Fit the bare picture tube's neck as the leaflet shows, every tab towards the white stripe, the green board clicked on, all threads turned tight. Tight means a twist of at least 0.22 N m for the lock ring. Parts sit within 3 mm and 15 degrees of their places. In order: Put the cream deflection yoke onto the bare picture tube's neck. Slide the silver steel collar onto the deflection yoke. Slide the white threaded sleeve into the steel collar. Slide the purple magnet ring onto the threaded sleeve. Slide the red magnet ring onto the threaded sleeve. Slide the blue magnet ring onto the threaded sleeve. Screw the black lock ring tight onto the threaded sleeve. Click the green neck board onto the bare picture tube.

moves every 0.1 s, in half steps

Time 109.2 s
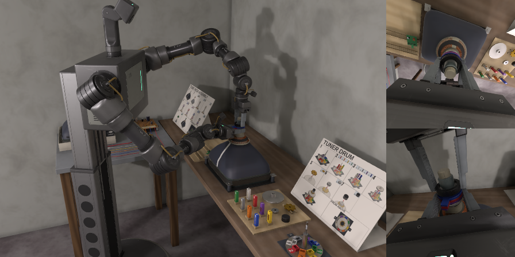C522 R560657652583514554554500416052e472654558 L558652651497600501530502405050e524555692

L501504502499614503500e501504497
L500504500499614503500
L500504500497614503500e502508499
L500504500497614503500
L500504500497614503500e503508501
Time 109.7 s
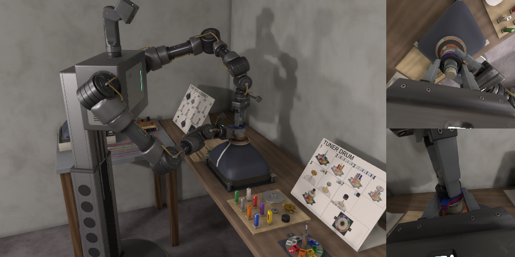C522 R560657652583514554554500416052e473654558 L558652651497600502436500423049e524555692

L500504500497614503500
L500504500497614503500e502506499
L500504500497614503500
L499504498497614503500e502506499
L499504498497614503500
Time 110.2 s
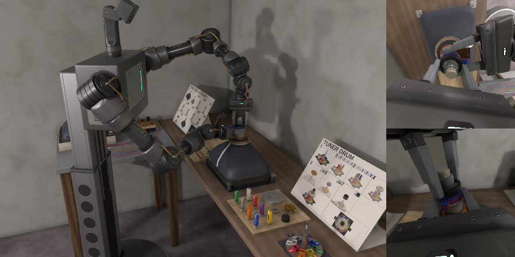C522 R560657652583514554554500416052e473654558 L558652651498600502401498512049e524555692

L497504499498614505500
L497504499498614505500
L497504499498606505510
L497504499499570504500
hold
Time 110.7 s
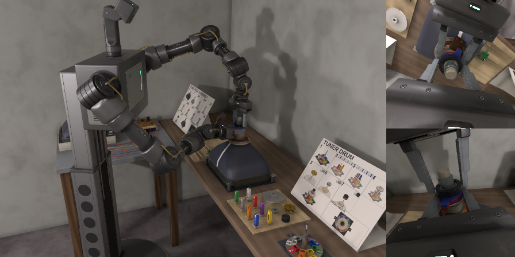C522 R560657652583514554554500416052e472654558 L558652651498600502440497580059e524551690

L498502501501506502500
L500500500501494502500
L500500500500456500500
L499500498502412499500
L500500500504388499500
